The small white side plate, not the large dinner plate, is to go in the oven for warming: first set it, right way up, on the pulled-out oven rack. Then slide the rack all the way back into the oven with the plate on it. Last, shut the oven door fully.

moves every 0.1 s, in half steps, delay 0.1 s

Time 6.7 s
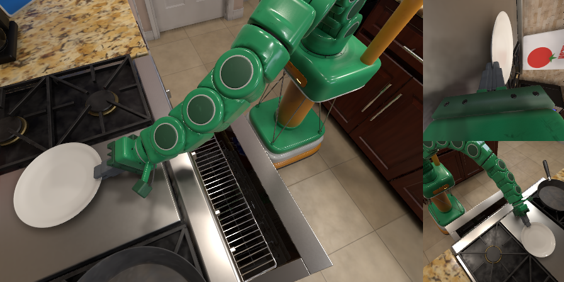C561 R433613293413545481456411491004e533545342

R512462501
R516456502
R514462502
R508476502
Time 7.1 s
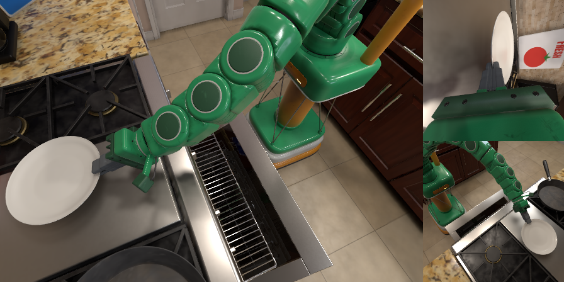C561 R435605293413545481456411491003e536539343

R504486501
R502492499501500504500
hold
R498498499499500504500
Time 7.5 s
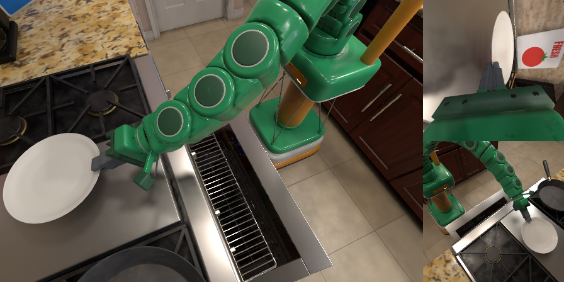C561 R436603293412544482457410490003e538537343

hold
hold
R522494504499504504500
R549494510499508504500
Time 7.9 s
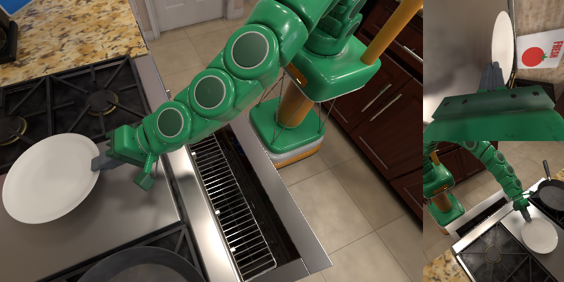C561 R436604294412544482457410491003e538537343

R577494514499514502500
R595492517501518502500e579472479
R605496518501518502500e583474478
R610496517499520502500e590480478
